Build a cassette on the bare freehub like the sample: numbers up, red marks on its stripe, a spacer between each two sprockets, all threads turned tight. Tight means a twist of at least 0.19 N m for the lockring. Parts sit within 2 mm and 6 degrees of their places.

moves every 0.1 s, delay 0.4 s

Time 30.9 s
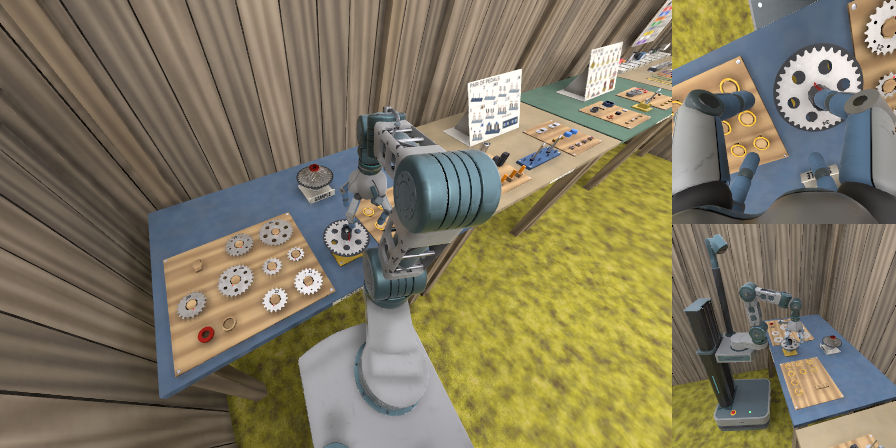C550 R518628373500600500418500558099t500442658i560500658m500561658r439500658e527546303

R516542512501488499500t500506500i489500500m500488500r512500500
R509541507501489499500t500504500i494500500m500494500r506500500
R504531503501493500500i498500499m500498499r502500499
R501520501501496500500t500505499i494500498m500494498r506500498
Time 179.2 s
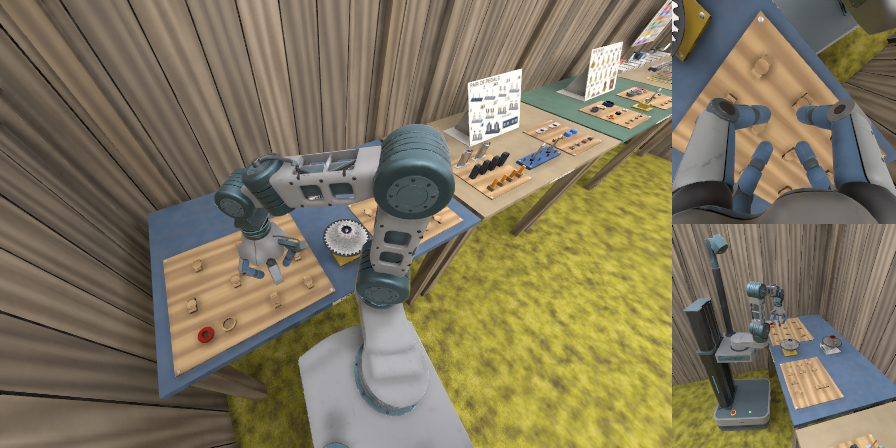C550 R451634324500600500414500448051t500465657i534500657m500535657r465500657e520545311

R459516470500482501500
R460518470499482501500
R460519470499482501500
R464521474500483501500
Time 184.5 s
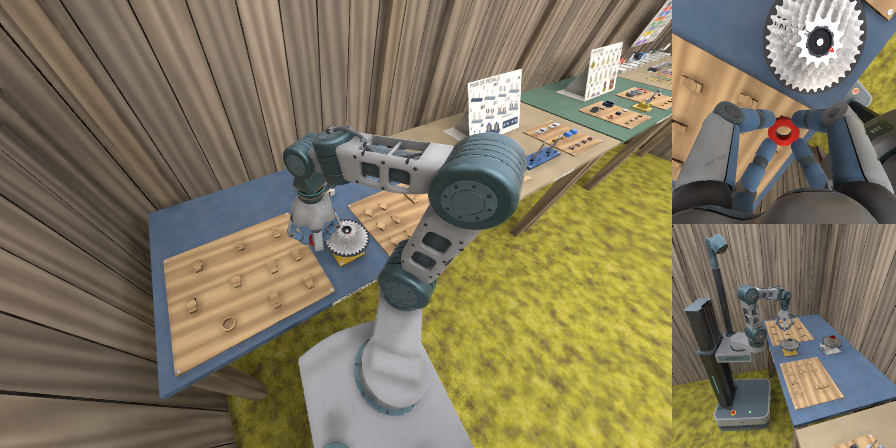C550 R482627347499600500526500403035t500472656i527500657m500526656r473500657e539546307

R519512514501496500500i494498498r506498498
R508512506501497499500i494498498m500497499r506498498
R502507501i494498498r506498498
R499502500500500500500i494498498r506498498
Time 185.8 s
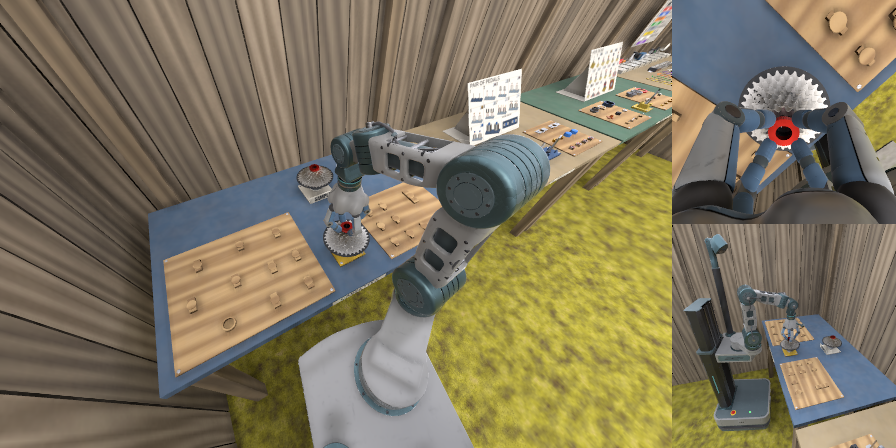C550 R503633362500600500540500408035t500473656i527500657m500527656r473500657e543545307

R500501500500552500500i493498497r506498497
R500500500500554500500i493498497r506498497e500501500
R500500500500554500500i493498497r506498498
R500500500500554500500i493498497r505498498
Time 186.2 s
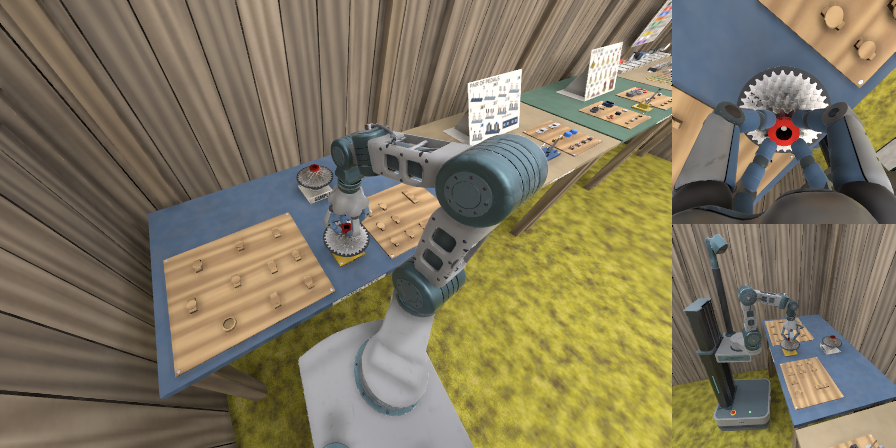C550 R503635362500600500528500404034t500473656i527500657m500527657r473500657e543545307

R500500500500554500500i494498498r505498498
R500500500500554500500i494498498r505498498
R500500500500554500500i494498498r505498498
R500500500499554500500i494498498r505498498
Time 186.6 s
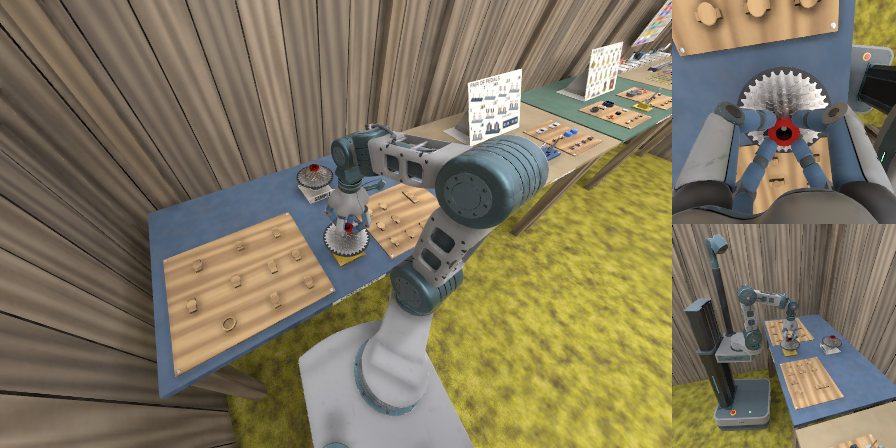C550 R503634362500600500452500413034t500473656i527500657m500527657r474500656e543545306

R500500500499553500500i494498497r505498498
R500500500500553500500i494498497r505498498
R500500500500554500500i494498497r505498498
R500500500500554500500i494498498r505498498
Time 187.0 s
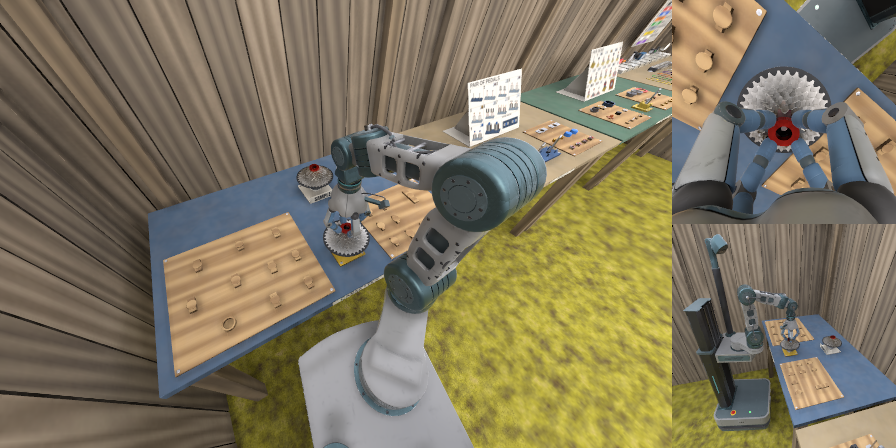C550 R503634362500600501403500474034t500473656i527500657m500527657r474500657e541546305

R500500500500554500500i494498498r505498498
R500500500500554500500i493498498r505498498e496500498
R500500500500554500500i493498498r505498498
R500500500500554500500i493498498r505498498
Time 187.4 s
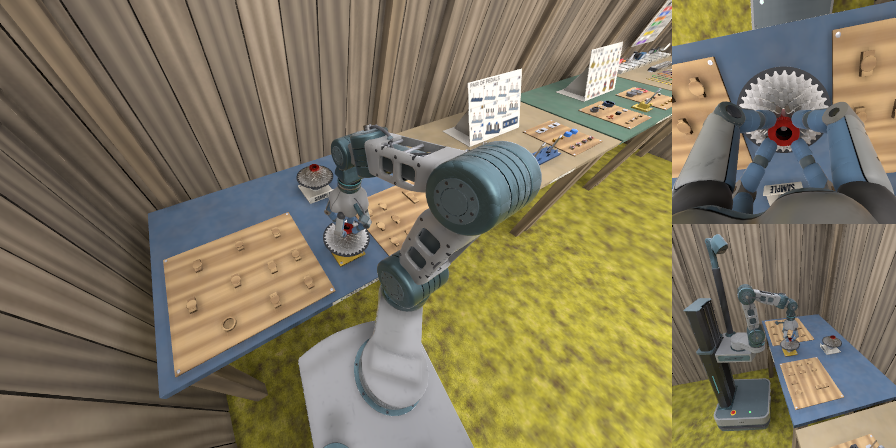C550 R503634362500600500414500551034t500473656i527500656m500527657r474500656e539546304

R500499500500554500500i493498497r505498498
R500499500500553500500i494498497r505498498
R500500500500553500500i494498497r505498498
R500499500500554500500i494498497r505498498
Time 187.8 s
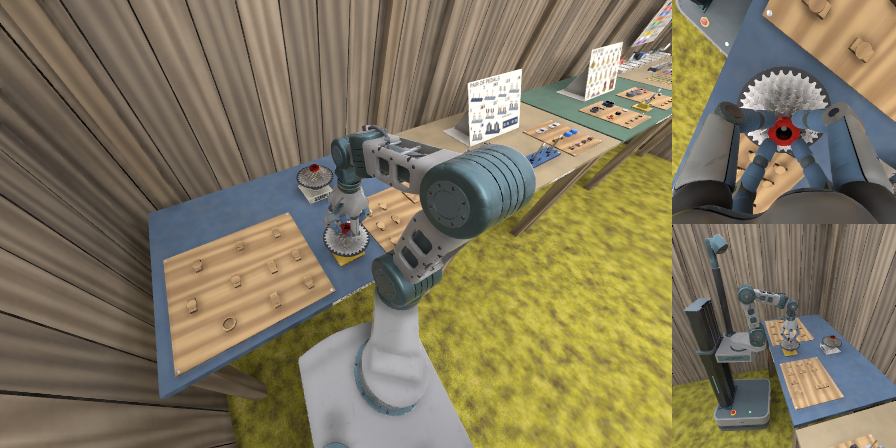C550 R503634362500600500468500595034t500473656i527500657m500527657r474500656e536546303

R500499500500554500500i494498498r505498498
R500499500500554500500i494498498r505498498
R500499500500554500500i494498498r505498498e490501494
R500499500501554500500i494498498r505498498
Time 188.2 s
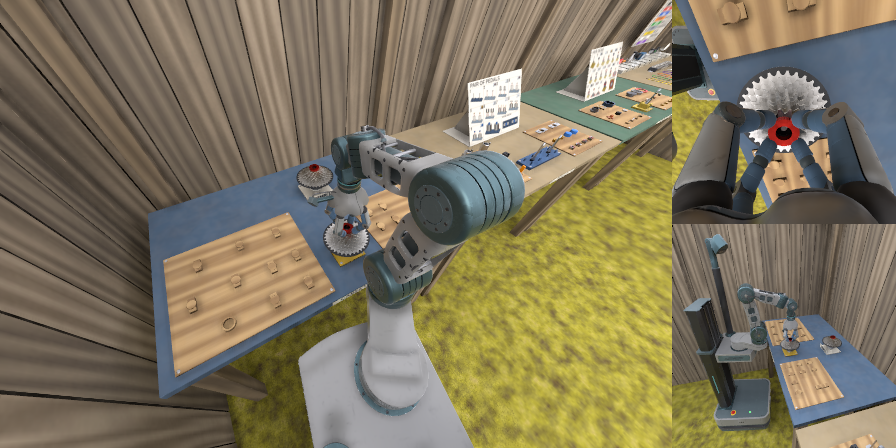C550 R503634362500600500554500584034t500473656i526500657m500527657r474500656e532547300

R500499500501553500500i494498498r505498498
R500499500500553500500i494498498r505498498
R500499500500554500500i494498498r505498498
R500499500500550500500i494498498r505498498
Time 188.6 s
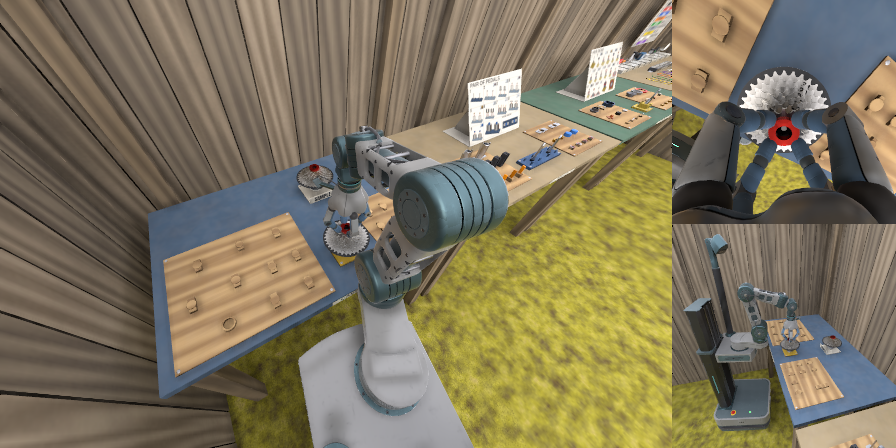C550 R503634362500600500598500519034t500473656i526500656m500527657r474500656e527547298

R500499500500531500500i495498498r506498498e494500498
R500499500500511500500i494498498r505498498
Ri494498498r505498499
Ri494498498r505498498
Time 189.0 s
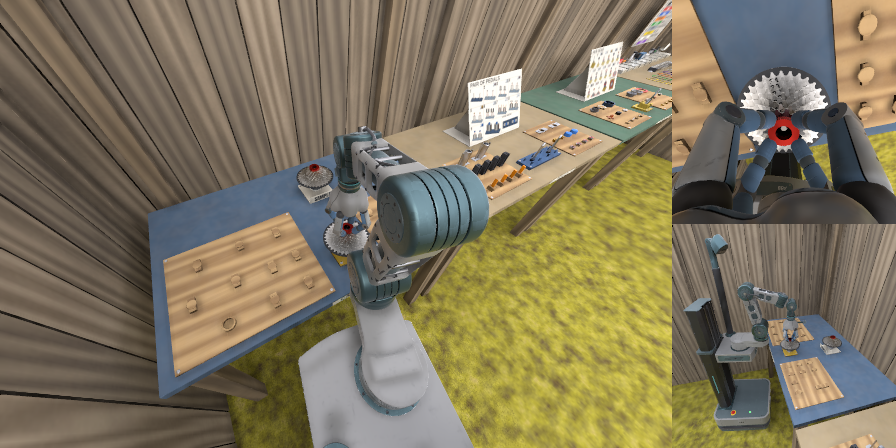C550 R503634362500600500582500443034t500473656i526500657m500527657r473500656e520547295

R500500500500500500500i496498498m500497499r504498499
Rt500501500i498499500m500499500r501499500
Rt500499500i501500500m500501500r499500500
Rt500497500i503500500m500503500r497500500
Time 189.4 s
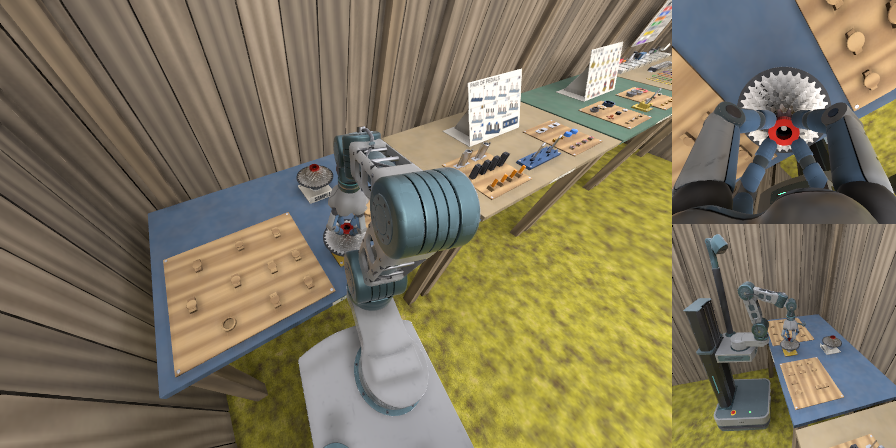C550 R503634362500600500563500422034t500473656i526500657m500527657r474500657e519547295

Rt500496500i503500500m500503500r497500500
Rt500498500
Rt500498500i503500500m500503500r497500500
Rt500498501i503500500
R500500500500497500500i503500500m500502500r498500500
R500500500500478500500t500498501m500502501
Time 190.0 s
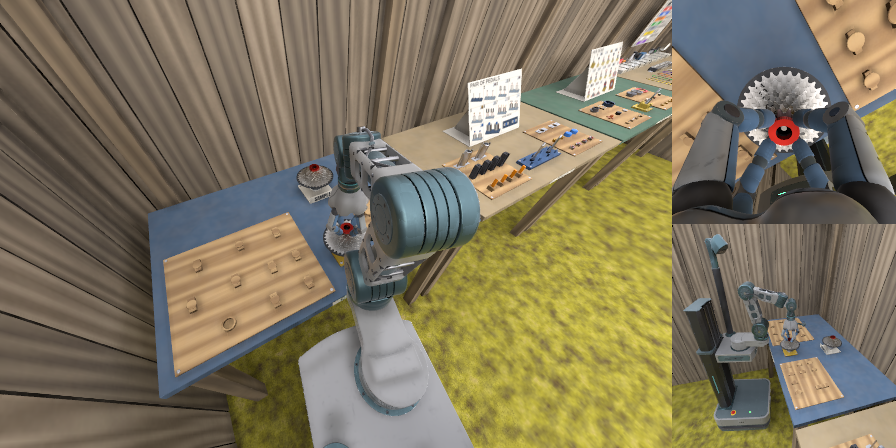C550 R503634362500600500563500422039t500471656i529500657m500529657r471500657e519547295

R500500500500458500500r499500500
R500499500500448500500
R500499500500446500500
R500500500500446500500
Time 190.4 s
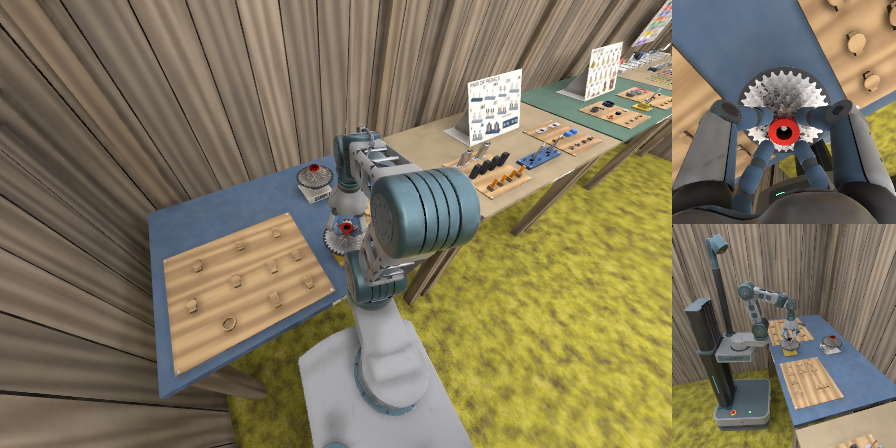C550 R503634362500600500567500426045t500468657i532500657m500532657r468500657e519547295

R500500500500447500500e517499506
R500500500500447500500
R501500500500447500500
R500500500500446500500
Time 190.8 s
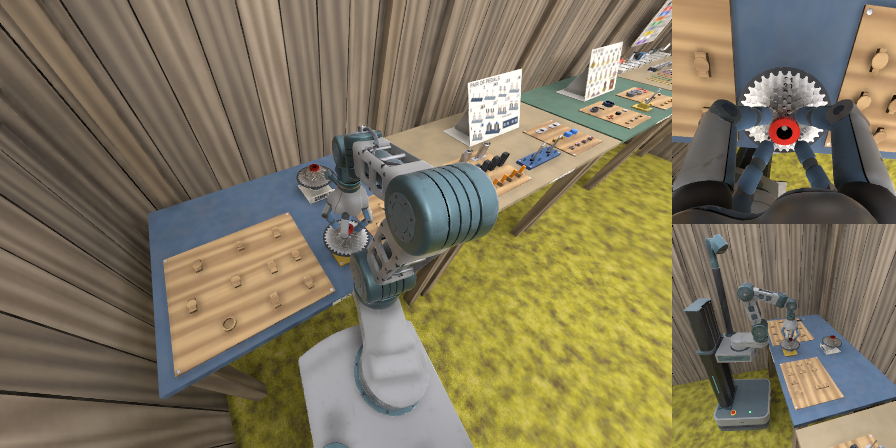C550 R503634362500600500600500493047t500467657i533500657m500533658r468500657e524547296

R500500500500446500500
R500500500500447500500
R500500500500447500500
R500500500500446500500
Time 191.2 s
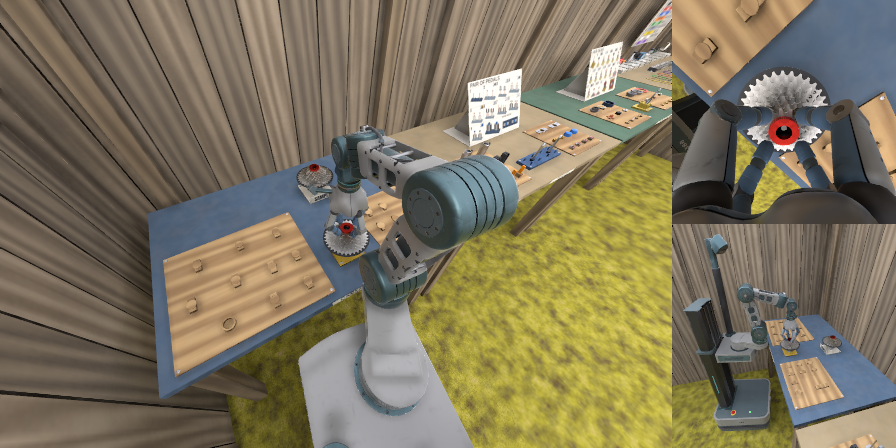C550 R503634362500600500574500567047t500467657i533500657m500533658r468500657e530547299

R500500500499446500500
R500500500499447500500
R500500500500447500500
R500500500500447500500
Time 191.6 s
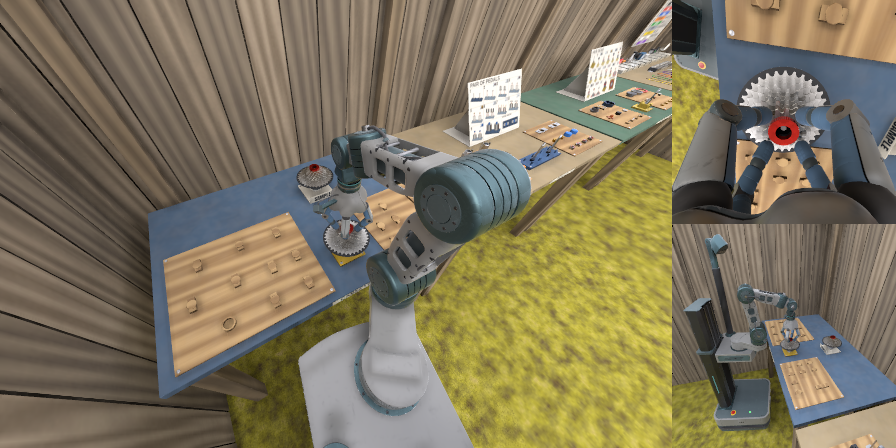C550 R503634362500600501503499600047t500467657i533500657m500533658r468500657e535546301

R500500500500447500500
R500500500500446500500
R500500500500446500500
R500499500500447500500
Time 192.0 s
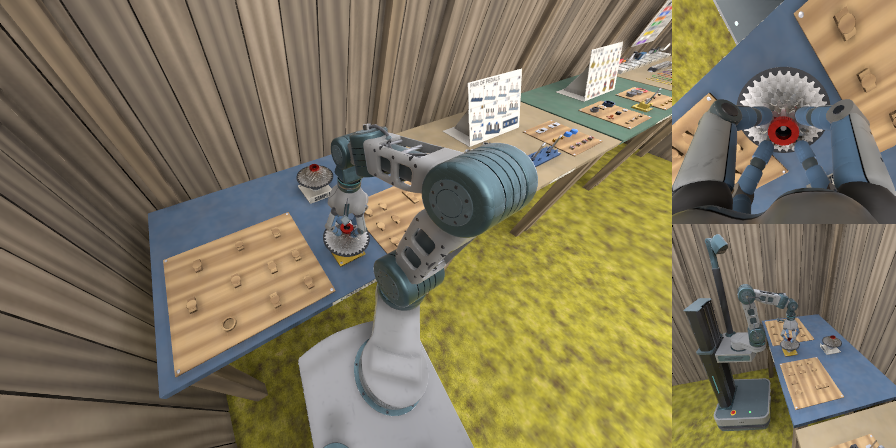C550 R503634362500600500430500572047t500467657i533500657m500533658r468500657e538546303

R500500500500447500500
R500500500500446500500
R500500500501446500500
R500500500500447500500
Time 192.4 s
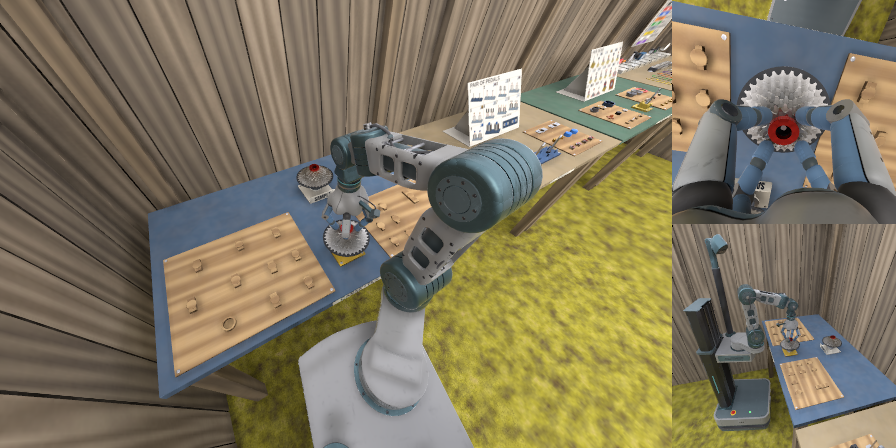C550 R503634362500600500400500500047t500467657i533500657m500533658r468500657e540546305

R500500500500447500500
R500500500500446500500
R500499500500446500500
R501500500500447500500
